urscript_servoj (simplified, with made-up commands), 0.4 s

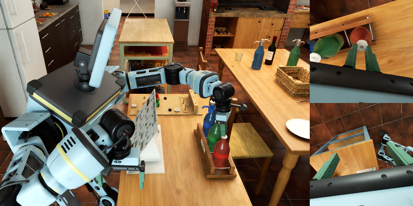R joints 130 57 -72 111 110 -116 -51, 421 -298 359, 0 -1 -100, -94 -34 0, 110. L joints 127 32 -97 66 94 -85 30, 660 255 236, 16 -1 -99, -7 -100 0, 19. Torso joints 414. Base. Camera 699 -749 941, -31 80 -50, 93 37 2
right: servoj([2.2776, 1.0007, -1.2498, 1.9326, 1.9113, -2.0182, -0.8908])
right: rq_move(0)
left: servoj([2.2179, 0.5574, -1.6906, 1.1515, 1.6467, -1.4826, 0.5165])
left: rq_move(210)
set_torso([0.414])
set_base([0.000, 0.000, 0.0000])

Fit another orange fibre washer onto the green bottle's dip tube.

right: servoj([2.2887, 1.0048, -1.2667, 1.9344, 1.9142, -2.0094, -0.8942])
left: servoj([2.2923, 0.7971, -1.7019, 1.4781, 1.6530, -1.5397, 0.7456])
left: rq_move(172)
